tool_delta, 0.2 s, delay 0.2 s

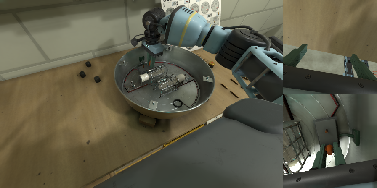R 49 382 506, 0 100 0, -53 0 85, 18. L -465 264 -58, 1 100 0, 90 -1 43, 110. Base. Head -26 52. Camera 413, 0 78 62, 100 0 0

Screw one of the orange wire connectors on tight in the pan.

R500500500499500501515 L500500500 E500500
